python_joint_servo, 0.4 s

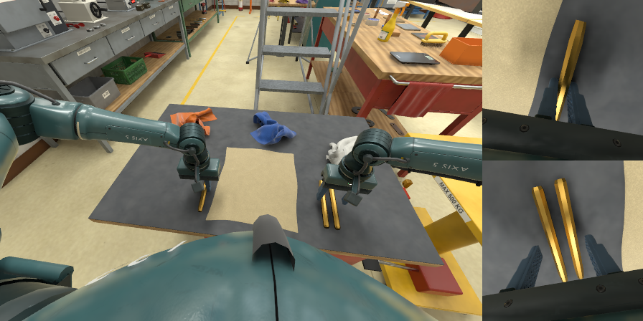R joints 87 53 -108 113 -100 72 -115, 402 -223 837, 0 1 -100, 6 100 1, 62. L joints 88 41 -114 109 -101 67 -105, 406 166 812, 1 1 -100, -6 100 1, 14. Torso joints 381. Base. Head 7 49. Camera 107 10 1306, 65 8 -75, 13 -99 0
right.servo_j([1.520, 0.927, -1.884, 1.975, -1.741, 1.255, -2.000])
right.gripper.move(0.062)
left.servo_j([1.541, 0.711, -1.989, 1.909, -1.756, 1.172, -1.836])
left.gripper.move(0.014)
torso.move(0.381)
base.move(0.000, 0.000, 0.000)
head.move(0.126, 0.854)

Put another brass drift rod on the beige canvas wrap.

right.servo_j([1.513, 0.929, -1.887, 1.975, -1.748, 1.248, -1.999])
left.servo_j([1.541, 0.711, -1.989, 1.910, -1.757, 1.171, -1.834])
left.gripper.move(0.010)
